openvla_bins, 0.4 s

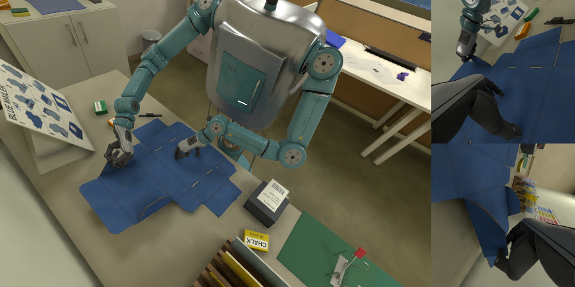R -371 76 689, -65 76 -10, 74 58 -34, 0, tips 18 37 106, 19 51 108, 7 44 64. L -123 56 857, -15 62 77, 94 -14 30, 50, tips 15 -2 125, 15 -91 125, 6 -44 74. Base. Camera 728, 15 -62 -77

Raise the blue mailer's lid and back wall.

166 74 120 128 128 128 0 128 128 128 128 128 128 128 129 128 128 128 128 128 128 128 148 129 128 127 128 128 128 128 128 128 128 128 128
